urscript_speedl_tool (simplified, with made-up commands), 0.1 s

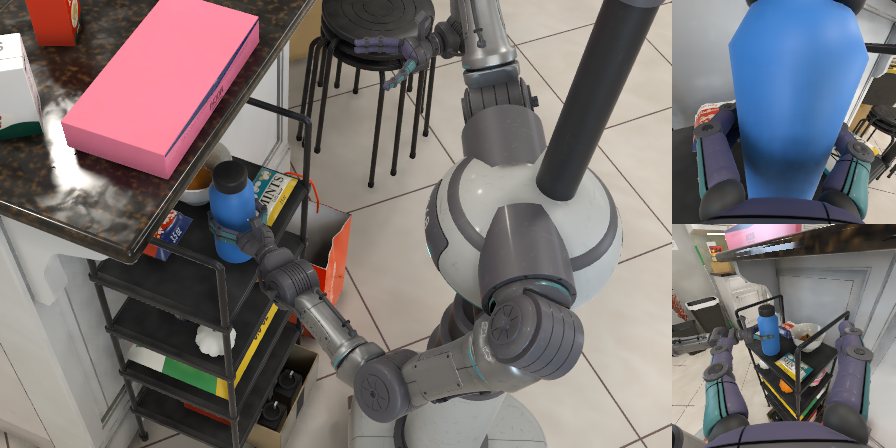R 113 883 995, -90 7 -44, -44 0 90, 83, tips 0 -50 96, 8 49 97, -8 49 97. L -106 1041 821, -60 0 80, 80 0 60, 60, tips 0 40 96, 8 -32 97, -8 -31 97. Camera 1812, 5 79 61, 100 -6 0

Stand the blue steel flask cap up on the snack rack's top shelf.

right: speedl(in_tool([0.000, 0.000, 0.000, 0.00, 0.00, 0.00]), a=5)
right: rq_move(0)
right: set_thumb([0.000, 0.000, 0.000])
right: set_index([0.000, 0.000, 0.000])
right: set_middle([0.000, 0.000, 0.000])
left: speedl(in_tool([-0.036, 0.007, -0.005, 0.01, 0.19, -0.04]), a=5)
left: rq_move(115)
left: set_thumb([0.000, 0.000, 0.000])
left: set_index([0.000, 0.000, 0.000])
left: set_middle([0.000, 0.000, 0.000])
